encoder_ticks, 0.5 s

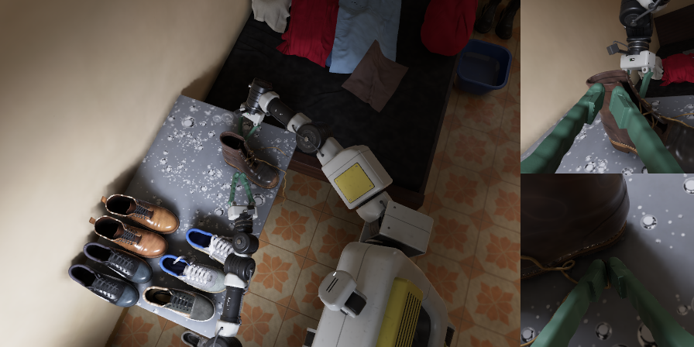R joints 139 35 -142 24 -53 79 27, 763 -525 54, 15 55 -82, 97 -26 0, 2. L joints 108 0 -81 88 4 -23 -145, 667 -307 219, 47 -88 3, -75 -42 -50, 7. Torso joints 208. Camera 352 135 1540, 17 -34 -93, -93 -38 -4
3635,2449,433,2327,1439,2950,2357,2,3281,2050,1128,3050,2093,1785,394,7,208

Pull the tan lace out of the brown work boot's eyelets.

3642,2451,526,2375,1351,2856,2313,0,3281,2050,1128,3050,2093,1786,394,9,208
